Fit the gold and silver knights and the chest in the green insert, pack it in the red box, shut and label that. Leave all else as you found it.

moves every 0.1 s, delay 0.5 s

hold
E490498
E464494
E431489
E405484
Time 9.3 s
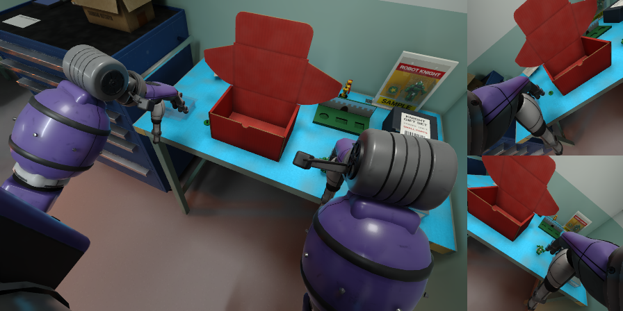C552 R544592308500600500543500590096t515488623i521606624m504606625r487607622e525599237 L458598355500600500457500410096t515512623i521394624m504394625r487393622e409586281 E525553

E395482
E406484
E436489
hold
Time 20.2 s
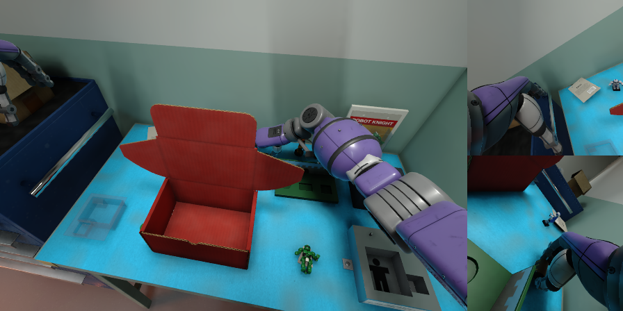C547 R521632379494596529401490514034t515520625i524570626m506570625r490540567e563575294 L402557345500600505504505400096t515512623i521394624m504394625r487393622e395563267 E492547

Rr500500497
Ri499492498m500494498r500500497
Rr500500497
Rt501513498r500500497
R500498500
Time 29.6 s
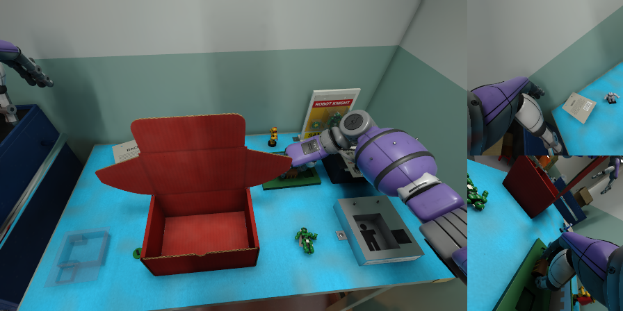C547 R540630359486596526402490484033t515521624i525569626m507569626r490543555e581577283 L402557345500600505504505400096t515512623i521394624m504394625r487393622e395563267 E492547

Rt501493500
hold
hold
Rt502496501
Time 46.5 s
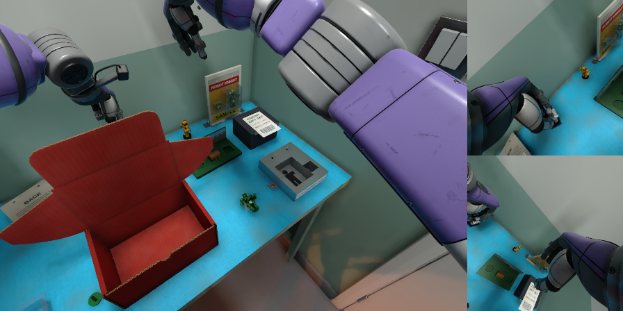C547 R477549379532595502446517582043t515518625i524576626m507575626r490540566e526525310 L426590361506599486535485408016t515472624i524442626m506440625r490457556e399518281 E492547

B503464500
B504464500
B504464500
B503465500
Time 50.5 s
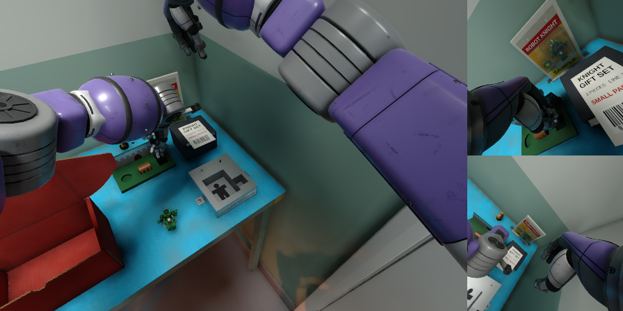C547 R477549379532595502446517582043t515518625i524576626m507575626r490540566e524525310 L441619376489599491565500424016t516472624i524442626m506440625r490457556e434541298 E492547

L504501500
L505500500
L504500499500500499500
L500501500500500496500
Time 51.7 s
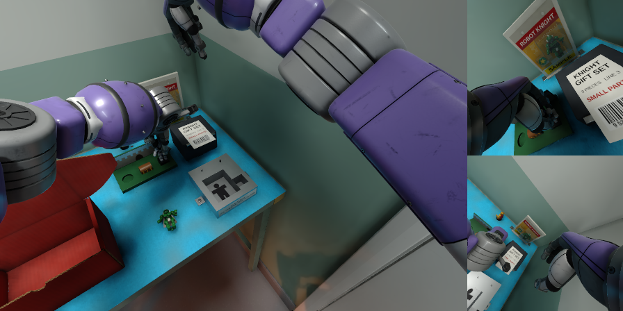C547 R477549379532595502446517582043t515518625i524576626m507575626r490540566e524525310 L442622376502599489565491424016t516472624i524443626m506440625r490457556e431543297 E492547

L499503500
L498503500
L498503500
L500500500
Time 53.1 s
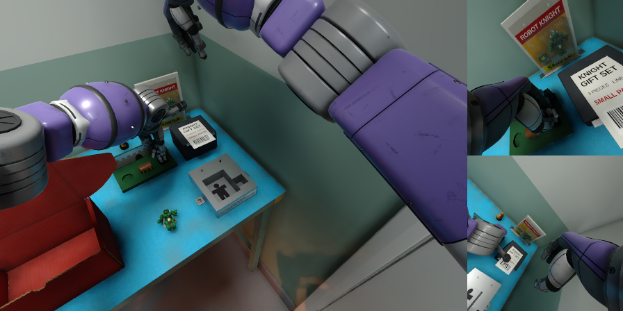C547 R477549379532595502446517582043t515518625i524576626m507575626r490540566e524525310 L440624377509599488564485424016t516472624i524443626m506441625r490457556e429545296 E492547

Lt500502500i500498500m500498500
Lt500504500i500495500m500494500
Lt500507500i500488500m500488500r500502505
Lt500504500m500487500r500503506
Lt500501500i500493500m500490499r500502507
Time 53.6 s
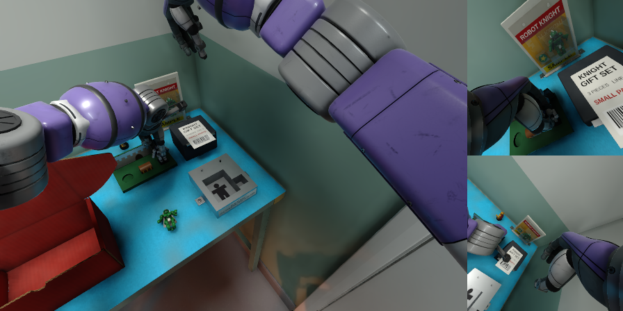C547 R477549379532595502446517582043t515518625i524576626m507575626r490540566e524525310 L440624376509599488564485424019t515474624i524441626m506439626r490457556e429545296 E492547

Lt500498500m500494499r500500505
Lr500500504
Lm500499500
Lt500499500m500501501
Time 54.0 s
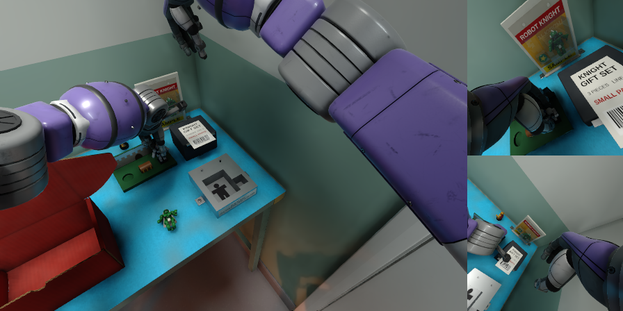C547 R477549379532595502446517582043t515518625i524576626m507575626r490540566e524525310 L440624376509599488564485424032t515479624i524433626m506431625r490459559e429545296 E492547

Li499501500
Lm500502501
L499491501m500503500
L498480502i500500499m500503500
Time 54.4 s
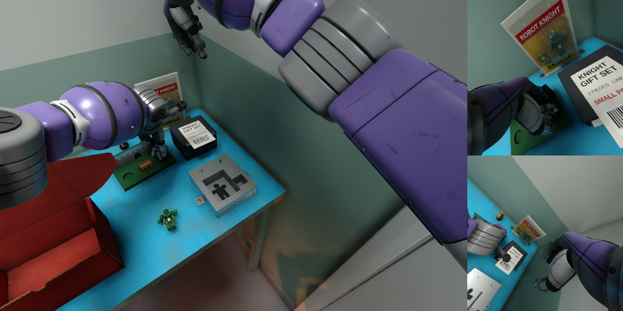C547 R477549379532595502446517582043t515518625i524576626m507575626r490540566e524525310 L440624376509599488564485424037t515478624i524428626m506424624r490460566e429545296 E492547

L497474503
L497474503
L496471502m500501500
L494469500i500500501
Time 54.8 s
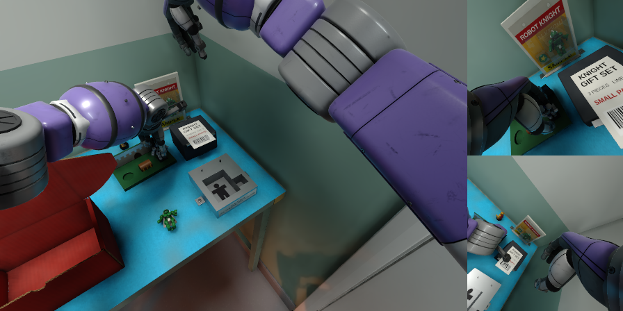C547 R477549379532595502446517582043t515518625i524576626m507575626r490540566e524525310 L440622377509599488564485424035t515478624i523429626m506426625r490460566e429544296 E492547

L487464496e480476494
L481457491e473471490
L478455488e471471486
L477454488
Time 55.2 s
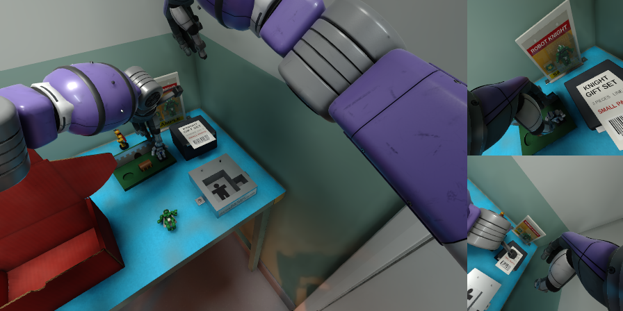C547 R477549379532595502446517582043t515518625i524576626m507575626r490540566e524525310 L439610378509599488564485424034t515478624i524429625m506428625r490460566e425538296 E492547

L478455488500501500500
L478453488
L478455488
L477453488e485476484
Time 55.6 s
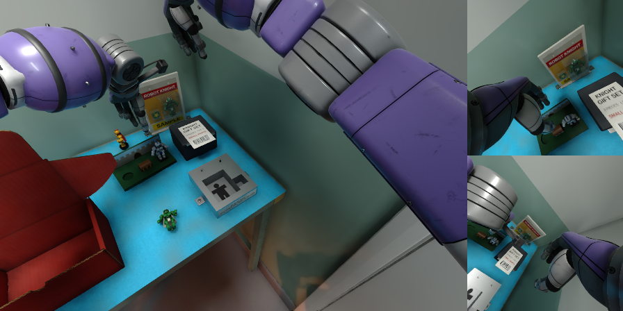C547 R477549379532595502446517582043t515518625i524576626m507575626r490540566e524525310 L431592375509599488564485424034t515478624i523429626m506429625r490460566e414526292 E492547

L477454488
L477454488500500499500
L478454488
L478455489
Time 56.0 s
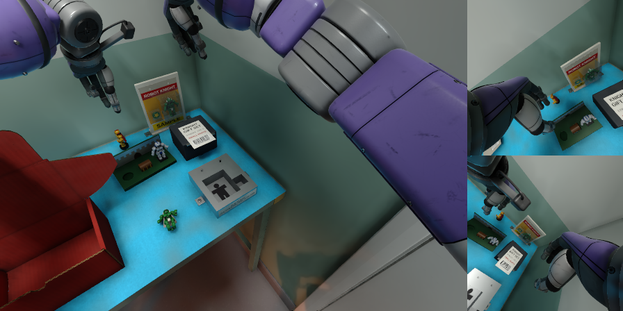C547 R477549379532595502446517582043t515518625i524576626m507575626r490540566e524525310 L421572369509599489563486424034t515478624i523429626m506429625r490460566e404517285 E492547

L486470493
L495489497
hold
hold
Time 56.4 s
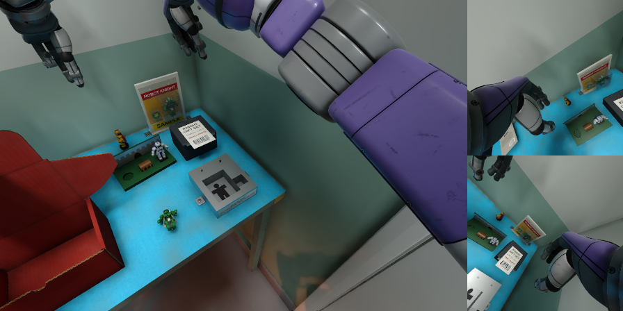C547 R477549379532595502446517582043t515518625i524576626m507575626r490540566e524525310 L411552364510599489563485424034t515478624i523429626m506429625r490460566e399508279 E492547

hold
B501501504
B502504513
B504507525
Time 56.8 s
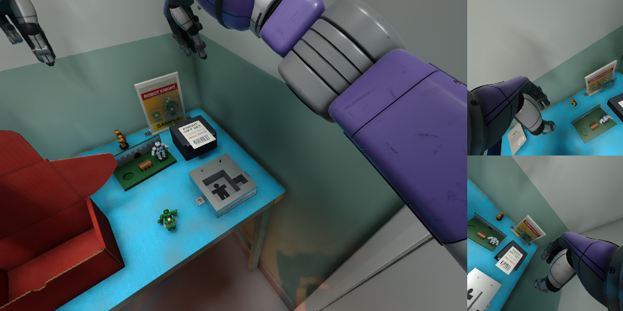C547 R477549379532595502446517582043t515518625i524576626m507575626r490540566e524525310 L408544362510599489563485424034t515478624i523429626m506429625r490460566e398505277 E492547

B507510536
B508513546
B509516555
B511519563
B512520569
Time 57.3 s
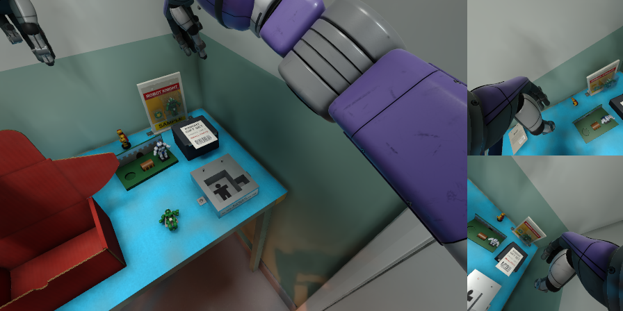C547 R477549379532595502446516582043t515518625i524576626m507575626r490540566e522525311 L408544362510599489563485424034t515478624i523429626m506429625r490460566e396505276 E492547

B512522574
B512522576
B513523578
B513523578
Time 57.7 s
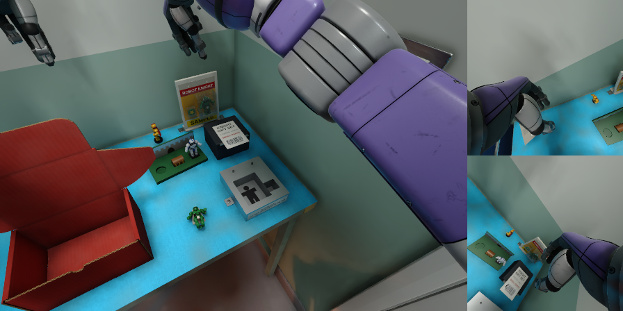C547 R477549379532595502446517582043t515518625i524576626m507575626r490540566e520525311 L408544362510599489563485424034t515478624i523429626m506429625r490460566e395505275 E492547

B512522575
B512521573
B512520568
B510517560
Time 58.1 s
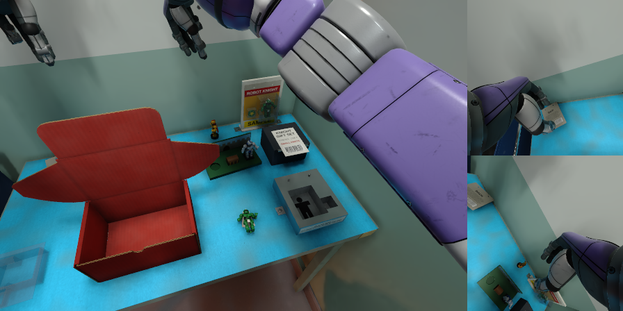C547 R477549379532595502446517582043t515518625i524576626m507575626r490540566e520525311 L408544362510599489563485424034t515478624i523429626m506429625r490460566e394505274 E492547

B508515552
B507512543
B506509533
B504507523
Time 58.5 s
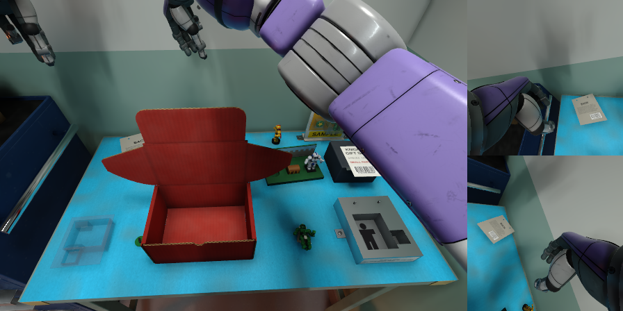C547 R477549379532595502446517582043t515518625i524576626m507575626r490540566e521525311 L408544362510599489563485424034t515478624i523429626m506429625r490460566e395505275 E492547

B502504512
hold
hold
hold
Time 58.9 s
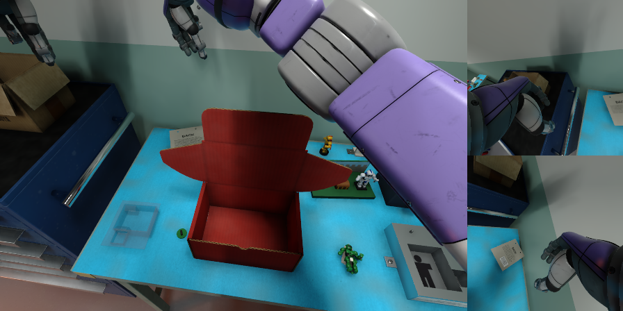C547 R477549379532595502446517582043t515518625i524576626m507575626r490540566e523525311 L408544362510599489563485424034t515478624i523429626m506429625r490460566e397506276 E492547

hold
hold
hold
hold
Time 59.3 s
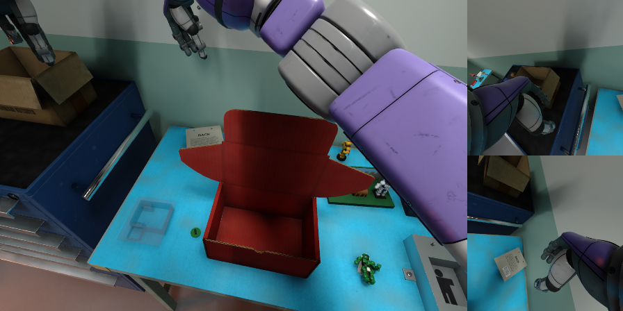C547 R477549379532595502446517582043t515518625i524576626m507575626r490540566e524525310 L408544362510599489563485424034t515478624i523429626m506429625r490460566e398506277 E492547

hold
Re502497501
Re506491501
Re508487501
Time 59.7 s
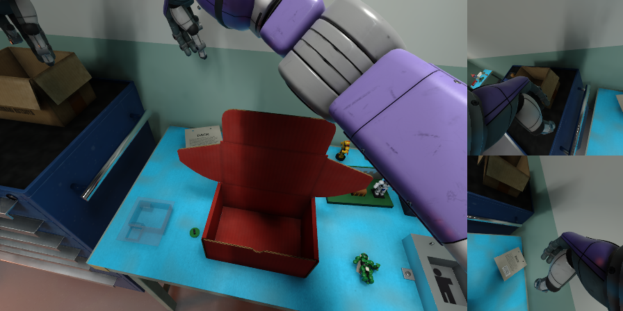C547 R477549379532595502446517582043t515518625i524576626m507575626r490540566e524525310 L408544362510599489563485424034t515478624i523429626m506429625r490460566e398505277 E492547

Re508486501
Re507486501
Re506485500
Re505485499
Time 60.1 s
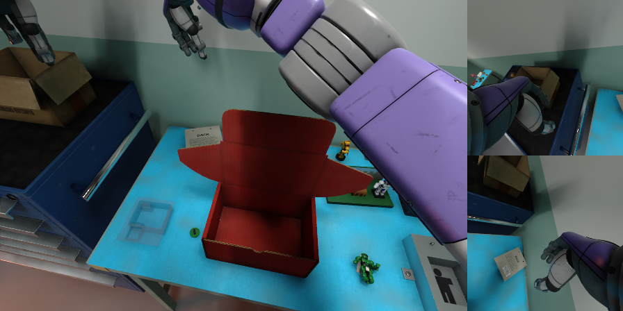C547 R477549379532595502446517582043t515518625i524576626m507575626r490540566e525523310 L408544362510599489563485424034t515478624i523429626m506429625r490460566e398505277 E492547

Re505485498
Re503485498
hold
hold
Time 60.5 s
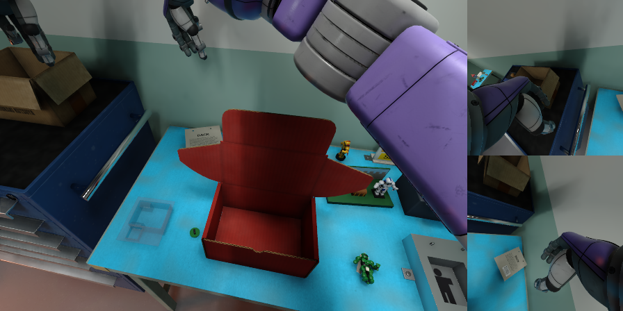C547 R477549379532595502446517582043t515518625i524576626m507575626r490540566e528517310 L408544362510599489563485424034t515478624i523429626m506429625r490460566e398505277 E492547

hold
hold
R508503500501507502500e511498502
R516506500503515504500e522498504
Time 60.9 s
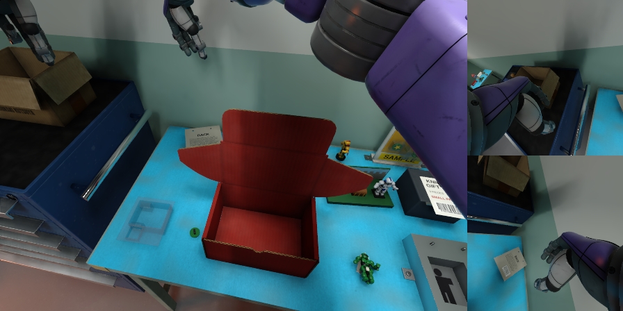C547 R477549379532595502446517582043t515518625i524576626m507575626r490540566e530512309 L408544362510599489563485424034t515478624i523429626m506429625r490460566e398505277 E492547

R521507501503518505500
R520508500503518505500
R519507500503517504500
R519507500503517504500
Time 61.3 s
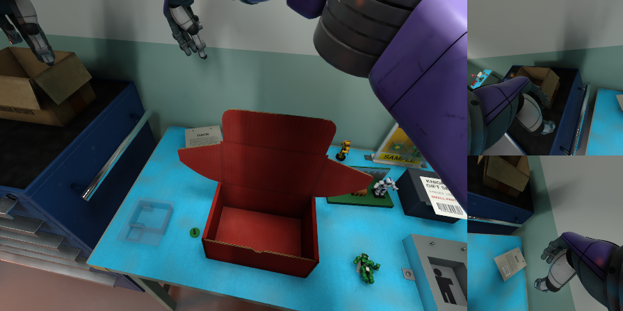C547 R478549379531595501449516585043t515518625i524576626m507575626r490540566e532512310 L408544362510599489563485424034t515478624i523429626m506429625r490460566e398505277 E492547

R519507501502517505500
R520508500502518505500
R519508500503518504500
R519507500503517504500e514500499
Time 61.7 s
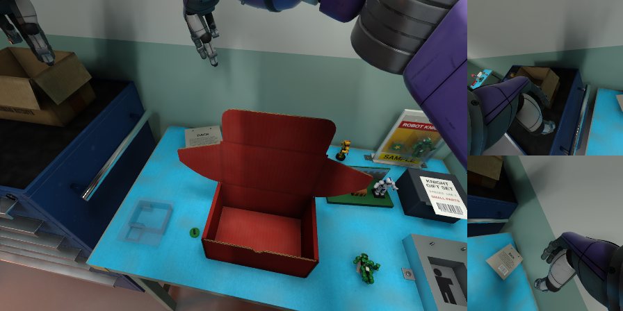C547 R487553379524597499473508596043t515518625i524576626m507575626r490540566e542512311 L408544362510599489563485424034t515478624i523429626m506429625r490460566e398505277 E492547

R520507500503518505500
R519507500503518505500
R520509500502518504500
R519508499502517504500
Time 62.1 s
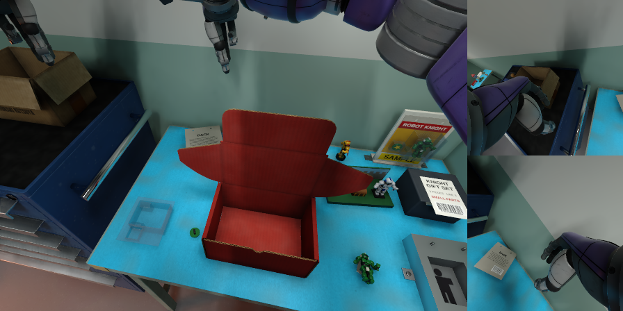C547 R495556379517599497498503600043t515518625i524576626m507575626r490540566e548514311 L408544362510599489563485424034t515478624i523429626m506429625r490460566e398505277 E492547

R518507499503517504500
R519507499503518504500
R520508500503517504500
R521508500503517505500e512502498
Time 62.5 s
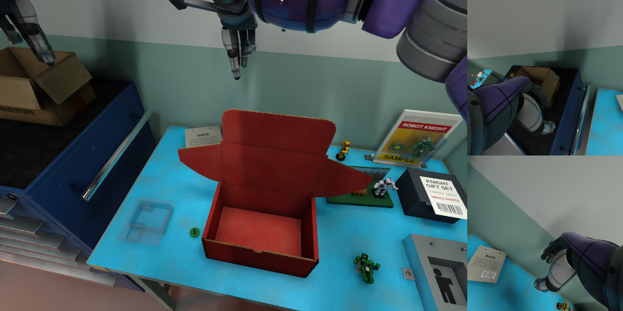C547 R503559379509600498525499597043t515518625i524576626m507575626r490540566e554515311 L408544362510599489563485424034t515478624i523429626m506429625r490460566e398506277 E492547

R521509499503517505500
R522510499503518504500
R526514498502518504500
R529516498502517504500
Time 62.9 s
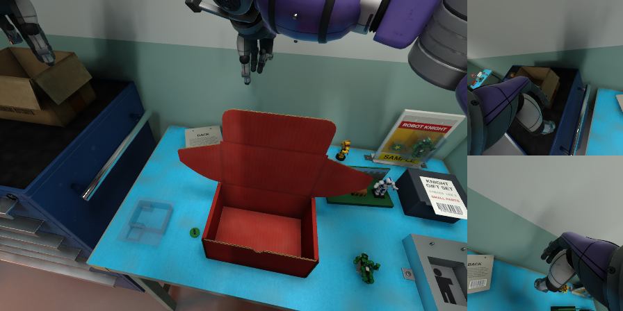C547 R511563379502600502549497587043t515518625i524576626m507575626r490540566e559518311 L408544362510599489563485424034t515478624i523429626m506429625r490460566e398505277 E492547

R533519498503516504500
R536522497503515504500
R536523496503515504500e522510493
R537524496503515503500
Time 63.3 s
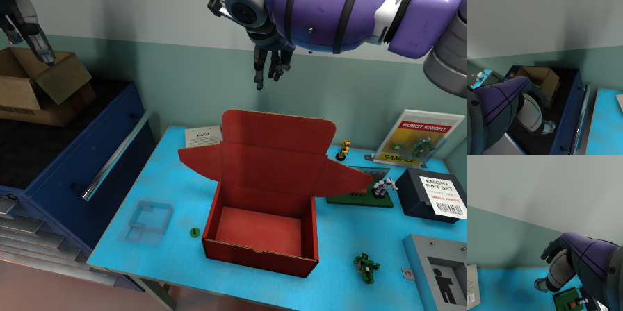C547 R521567378496600506571498571043t515518625i524576626m507575626r490540566e564520310 L408544362510599489563485424034t515478624i523429626m506429625r490460566e398506277 E492547

R536523497503514503500
R537524497502514504500
R537523497503515504500
R537524496503515503500
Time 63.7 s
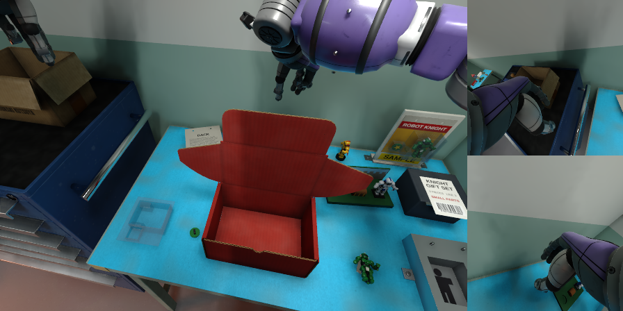C547 R536577377492599512586500552043t515518625i524576626m507575626r490540566e574525307 L408544362510599489563485424034t515478624i523429626m506429625r490460566e398506277 E492547

R537524496503515503500e516509490
R536523497503514504500e515507491
R537524497503515504500e514509490
R537524496502515503500e512511490
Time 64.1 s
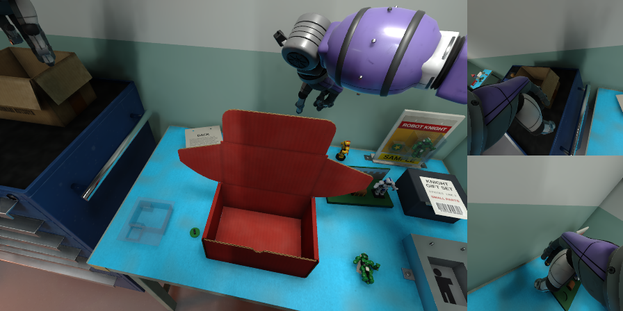C547 R552587376490598518595503532043t515518625i524576626m507575626r490540566e583531303 L408544362510599489563485424034t515478624i523429626m506429625r490460566e398506277 E492547

R537523496503514503500e511509491
R536524496503514503500
R536523496503515504500
R533521497503514504500
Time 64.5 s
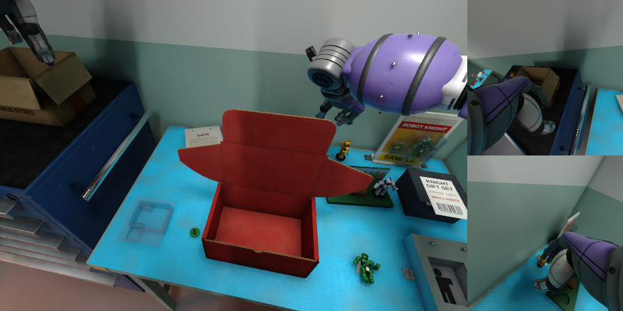C547 R568597374490596525599508511043t515518625i524576626m507575626r490540566e589535298 L408544362510599489563485424034t515478624i523429626m506429625r490460566e398505277 E492547

R521513498502508502500
R508505499
hold
R499500500
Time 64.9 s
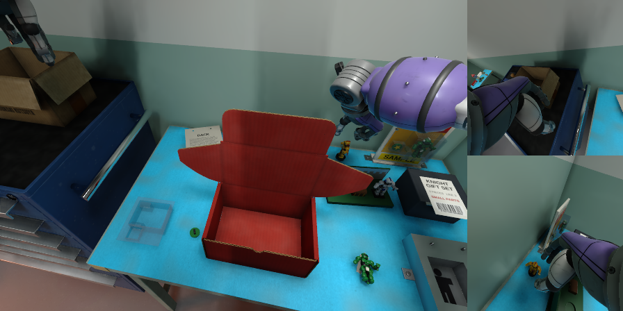C547 R584607372491595531599513489043t515518625i524576626m507575626r490540566e593540294 L408544362510599489563485424034t515478624i523429626m506429625r490460566e398505277 E492547

hold
hold
R500510506500498500500
R500520511500495500500
